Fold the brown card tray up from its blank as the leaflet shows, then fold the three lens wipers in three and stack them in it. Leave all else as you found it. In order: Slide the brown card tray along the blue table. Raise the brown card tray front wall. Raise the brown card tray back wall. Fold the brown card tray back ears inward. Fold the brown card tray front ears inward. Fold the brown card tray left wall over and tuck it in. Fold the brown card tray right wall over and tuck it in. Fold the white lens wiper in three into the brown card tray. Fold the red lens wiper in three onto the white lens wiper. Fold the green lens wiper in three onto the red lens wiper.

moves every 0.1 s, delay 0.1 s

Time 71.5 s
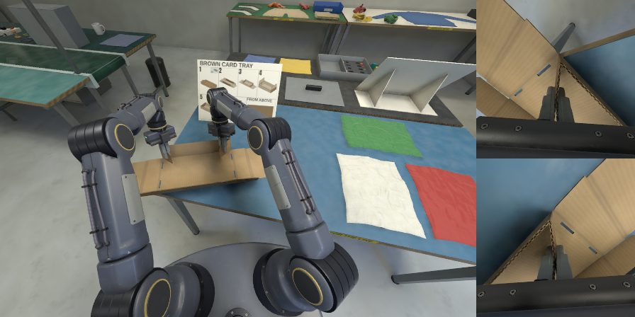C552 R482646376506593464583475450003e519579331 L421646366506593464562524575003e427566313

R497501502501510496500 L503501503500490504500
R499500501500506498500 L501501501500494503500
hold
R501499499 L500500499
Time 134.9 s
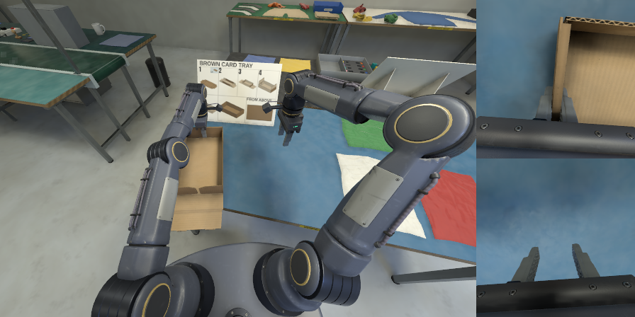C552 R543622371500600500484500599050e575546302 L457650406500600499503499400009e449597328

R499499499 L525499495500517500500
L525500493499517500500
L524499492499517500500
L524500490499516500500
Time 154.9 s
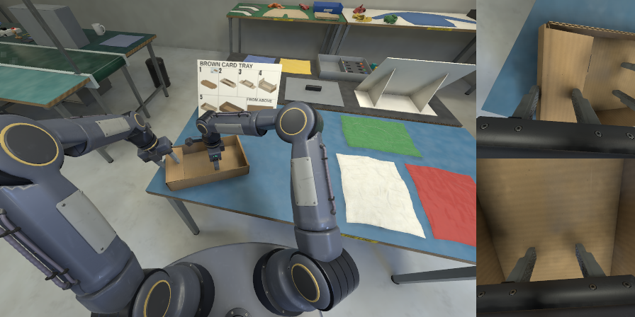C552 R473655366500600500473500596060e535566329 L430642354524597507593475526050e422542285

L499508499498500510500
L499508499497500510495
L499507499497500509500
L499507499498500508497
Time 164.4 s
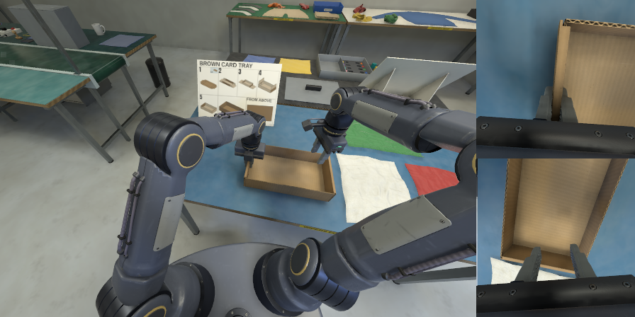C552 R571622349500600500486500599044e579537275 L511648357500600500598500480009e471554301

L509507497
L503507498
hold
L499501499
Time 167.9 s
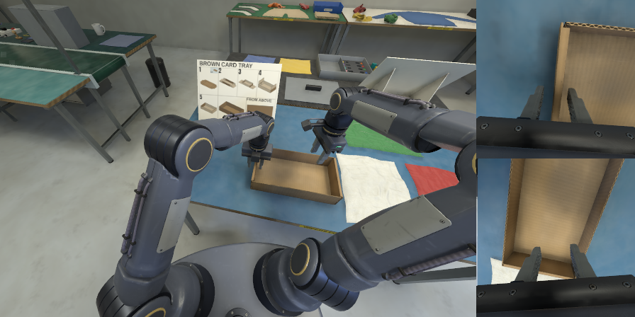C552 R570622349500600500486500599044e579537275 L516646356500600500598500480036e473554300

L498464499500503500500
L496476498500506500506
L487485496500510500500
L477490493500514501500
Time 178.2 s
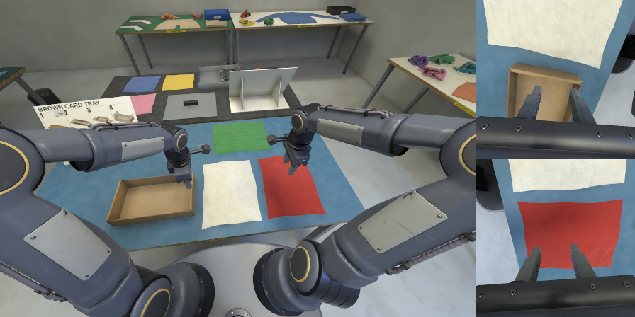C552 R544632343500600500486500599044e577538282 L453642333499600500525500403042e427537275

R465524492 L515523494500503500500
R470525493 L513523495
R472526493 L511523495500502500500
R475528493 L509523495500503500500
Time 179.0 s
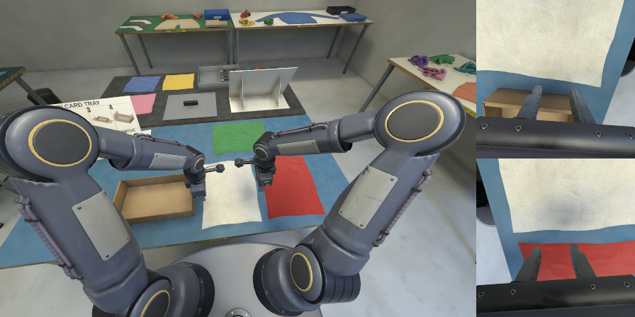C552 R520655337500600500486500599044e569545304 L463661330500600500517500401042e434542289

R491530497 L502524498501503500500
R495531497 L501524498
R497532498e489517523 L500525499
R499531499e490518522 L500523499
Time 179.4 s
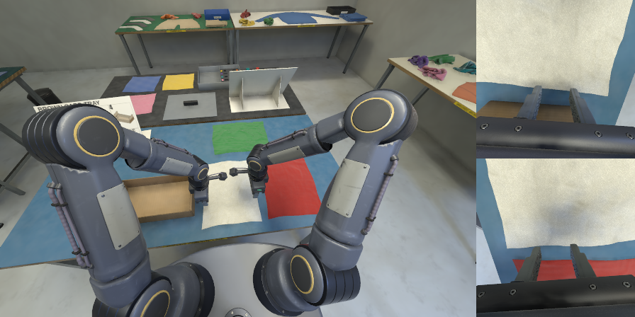C552 R516668336500600500486500599044e563551314 L464672329500600500513500401042e438546297

R500528499 L500519499
R500521499 L500514499
R500514499 L500510499
R500507499
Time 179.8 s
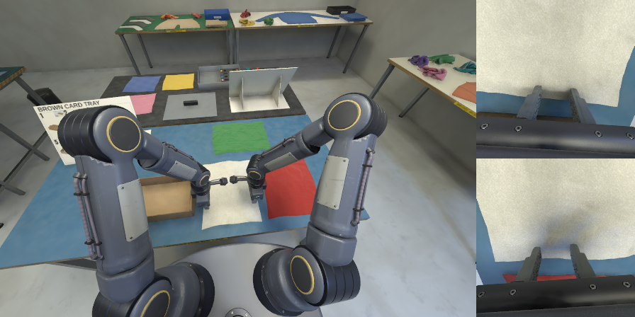C552 R515680336500600500486500599044e559557321 L464680329500600500513500401042e442551303

L500501499
R500500499
hold
hold
hold
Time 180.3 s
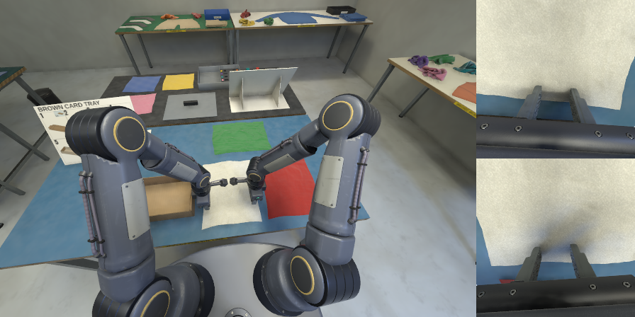C552 R515682336500600500486500599044e557558322 L464682329500600500513500401042e443552304

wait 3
R500500500 L500500499
R500501500 L500501499
R500502499 L500502499
R500502499 L500502500
R500502499 L500502500
R500502499 L500502499
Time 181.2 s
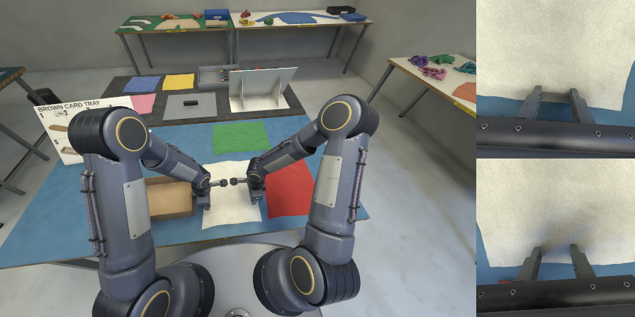C552 R515683336500600500486500599044e557559323 L464682329500600500513500401042e443552304

R500502499 L500502499
L500503499
R500502499500500500495 L500502499500500500497
hold
hold
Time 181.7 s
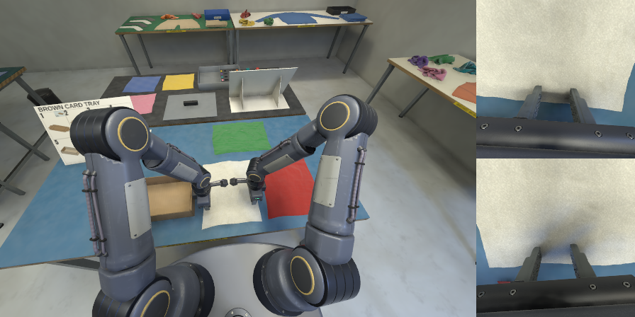C552 R515683337500600500486500599044e557559324 L464683329500600500513500401042e443553305

hold
hold
R500501499 L500501499
R500501499500500500494 L500501499500500500494
hold
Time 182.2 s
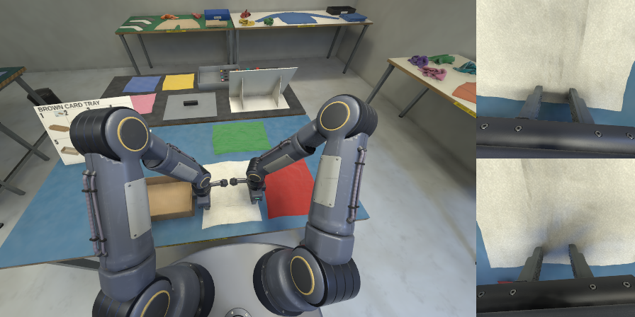C552 R515683336500600500486500599034e557559323 L464683329500600500513500401034e443553305

hold
hold
R500502499500500500495 L500502499500500500495
hold
hold
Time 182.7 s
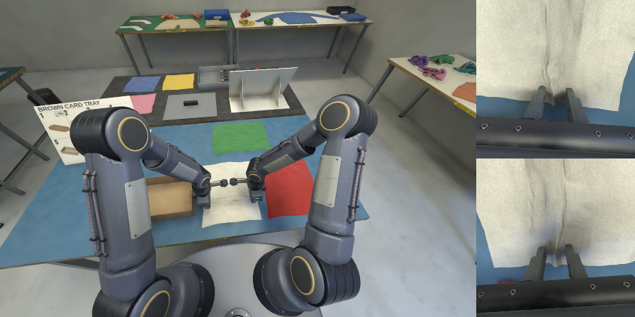C552 R515683336500600500486500599029e557559323 L464683329500600500513500401029e443553305

hold
R500501500500500500495 L499501499500500499494
hold
R500502499 L500502499
L500502499
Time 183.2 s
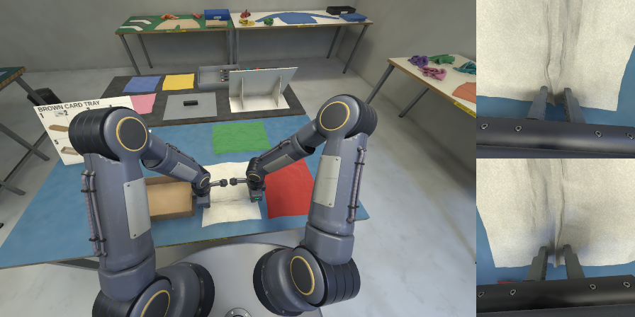C552 R515683337500600500486500599024e557559323 L464683329500600500513500401024e443553305

R501501499500500500495 L500502499500500500496
hold
R500502499
hold
R500502499500500500494 L500501499500500500494
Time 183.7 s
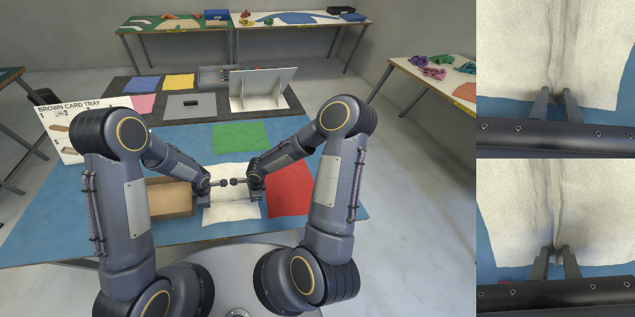C552 R515683337500600500486500599020e557559323 L464683329500600500513500401020e443553305

hold
L500502499
R501501499
R501501499500500500496 L500502499500500500495
R500502499
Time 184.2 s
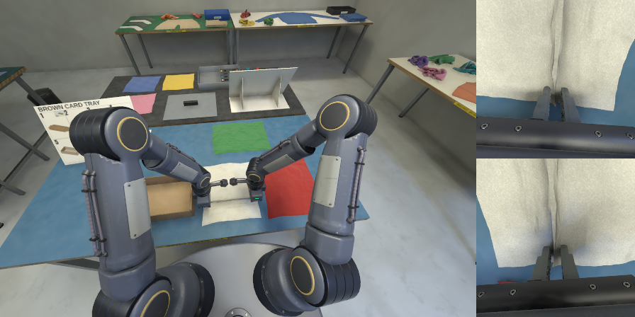C552 R515683337500600500486500599014e557559323 L464683329500600500513500401015e443553305

R500502499500500500497
hold
R500501500500500500497 L500501499500500500497
hold
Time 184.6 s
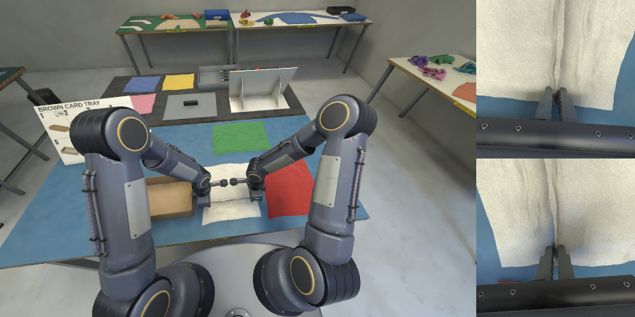C552 R515683336500600500486500599007e557559324 L464683329500600500513500401010e443553305

R500502499500500500505 L499502499500500500503
hold
R500502499500500500495 L500502499500500500495
hold
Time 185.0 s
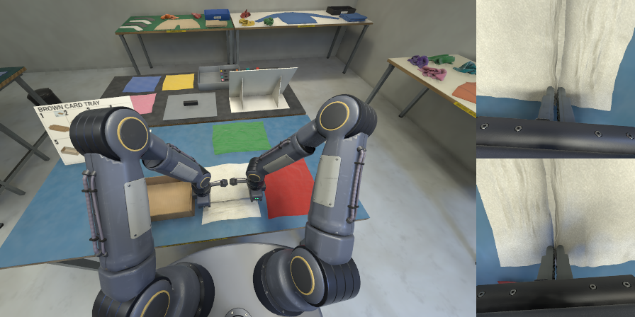C552 R515683337500600500486500599004e556559324 L464683330500600500513500401005e443553305

hold
R500501499
hold
hold
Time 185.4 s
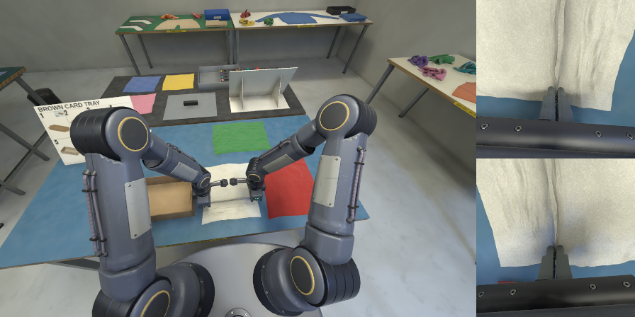C552 R515683337500600500486500599002e556559324 L464683330500600500513500401002e443553305

R500502499
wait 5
R500496500 L499496499
R500489500500500501500 L499489499
R500480501 L499480501
R500474502 L499475501500499500500
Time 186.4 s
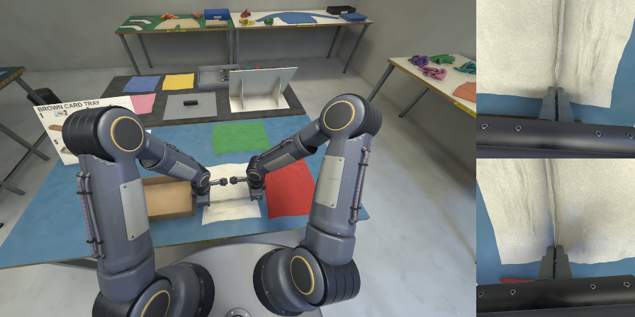C552 R516680337500600500487500599002e558558322 L464680329500600500513500401002e442551303

R500472503501500500500 L499472503
R500472504 L498472504
R500472506502500500500 L498472506501500500500
R500472507502500500500 L499472507502500500500
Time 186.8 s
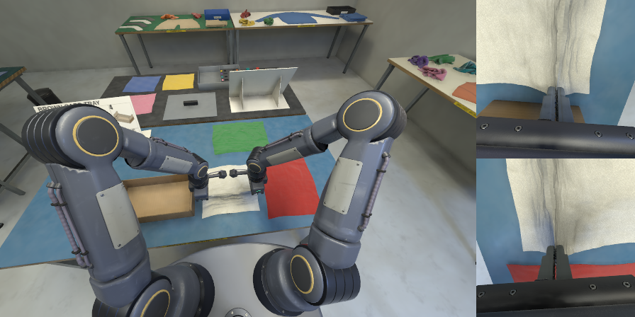C552 R515669338499600501486499599002e562552316 L463669331500600500514500401002e437546296

R500472508502500500500 L498472507502500501500
R500473508502500500500 L498473508502500501500
R499473508502500500500 L499473508502500500500
R499472507502500500500 L499473507502500500500
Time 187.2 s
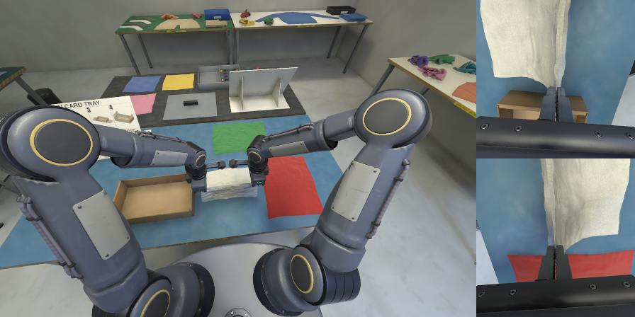C552 R515657342499600504486496599002e566548309 L463657335500600503514503401002e434542289

R499472506502500500500 L498473506502500501500
R500473505502500500500 L498472505502500501500
R499472503502500500500 L498471504503500500500
R499471502503500500500 L498471502
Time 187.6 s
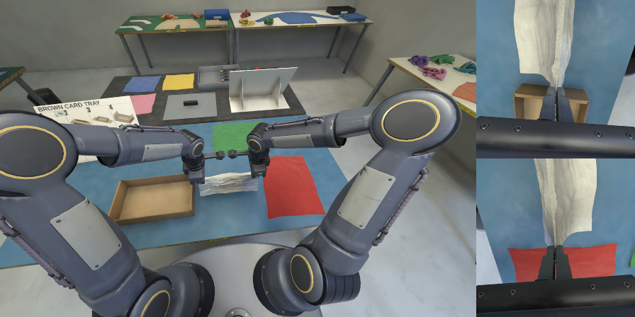C552 R515646345498600506486493599002e568544303 L463646337500600506514506401002e431539282

R499469501 L497470501502500501500
R499469501502500500500 L497470501502500501500
R498469501502500500500 L497469501502500501500
R498469500502500500500 L496469499502500501500
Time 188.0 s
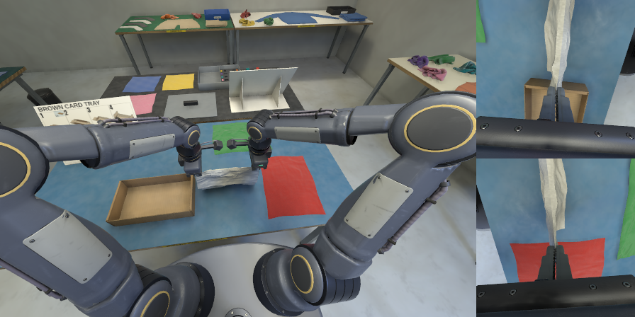C552 R514633346498600510486490599002e569541296 L462634338499600509514509401002e429536275

R498470499502500500500 L496470499502500501500
R497472499502500500500 L496472499502500500500
R496475500503500500500 L495475500502500500500
R495476500 L493476500502500501500
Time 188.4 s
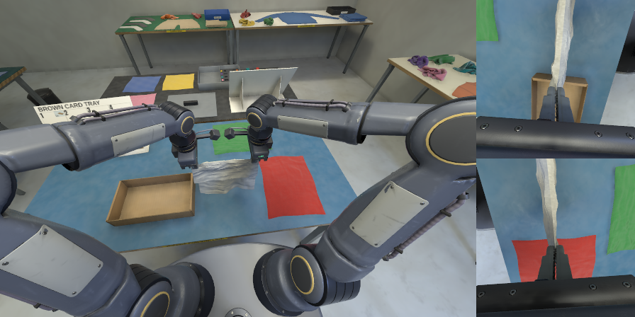C552 R512621346497599512486487598002e570538290 L460621339499599512514512402002e427534268

R492477498502501500500 L490477498502500501500
R487477496 L485477496
R481479494502500499500 L479479493502500501500
R477480493 L475480492
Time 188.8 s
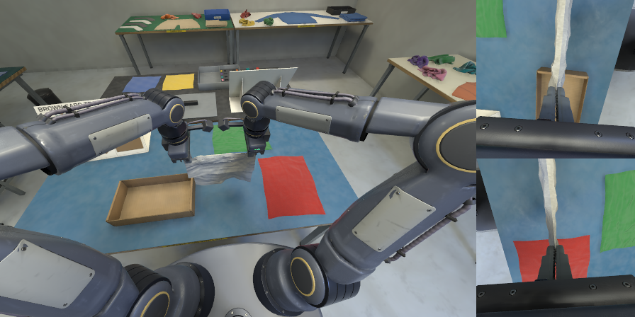C552 R508612345497599515487485598002e569537288 L456612338499599514513514402002e424533262

R474484491502500500500 L472484491
R473487491 L471487491501499500500
R474493491 L472493491
R475497492 L473497491501500501500
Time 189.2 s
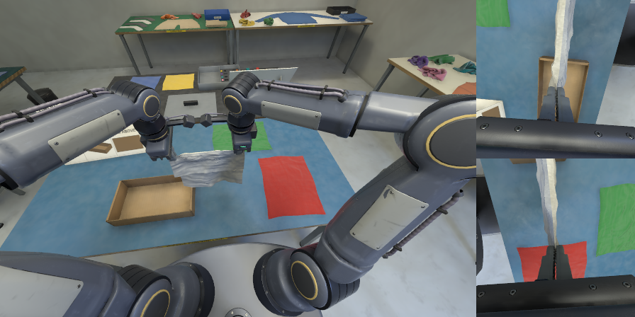C552 R497606341497599517487483598002e566537290 L445606334499599517514517402002e421533253

R476499492 L474499491
R475499491 L474499491
R474500491 L473500490
R474500491e483504514 L472500490
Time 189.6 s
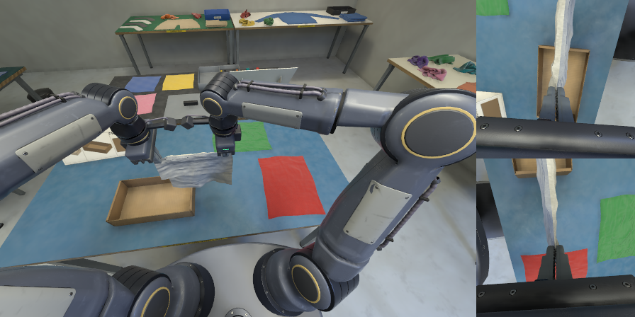C552 R487605338497599517487483598002e560537294 L435605331498599517513517402002e419534247

R473500491e482505514 L472500490
R473500491 L472500490
R473500490 L472499490
R473500490 L471499490
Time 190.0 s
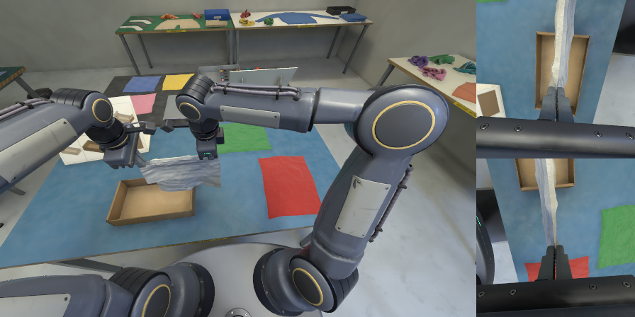C552 R476605334497599517487483598002e553539299 L424605327499599517513517402002e418534241

R473500491 L471499490
R473501491 L472500491
R473501491 L472500491
R473501491 L471499491
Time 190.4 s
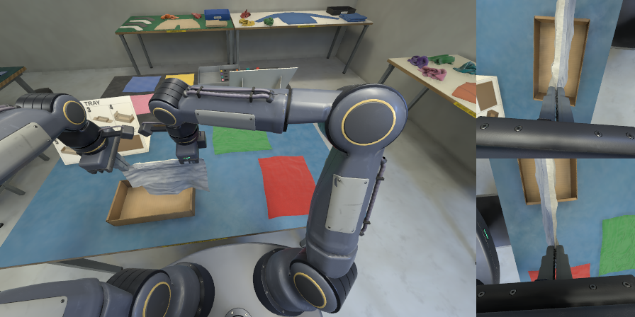C552 R464605331497599517487483598002e543540302 L412605324499599517513517402002e418535237

R473500491 L472499491
R474501492 L472499491
R474502492 L473500492
R474503493 L473501492
